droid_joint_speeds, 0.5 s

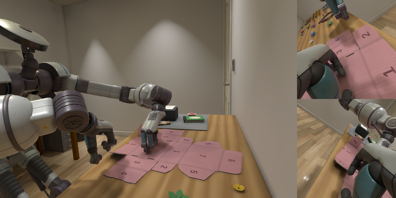R joints 98 60 -66 105 115 -64 -54, 672 -193 59, 1 17 -99, 3 98 17, 21, tips 24 29 133, 25 87 135, 9 54 93. L joints 102 32 -71 84 99 -69 -47, 777 8 1, 0 0 -100, 4 100 0, 20, tips 24 -29 133, 26 -85 134, 9 -54 92. Torso joints 365. Base. Camera 1033 -727 351, -32 93 -16, 95 32 -6

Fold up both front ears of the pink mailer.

[-0.02, 0.02, 0.00, 0.03, -0.01, 0.02, 0.00, 0.82, 0.000, 0.000, 0.000, 0.000, 0.000, 0.000, 0.000, 0.000, 0.000, 0.00, 0.00, 0.00, 0.01, -0.01, 0.01, 0.02, 0.79, 0.000, 0.000, 0.000, -0.003, -0.007, 0.003, 0.000, 0.000, 0.000, 0.000, 0.000, 0.000, 0.000]
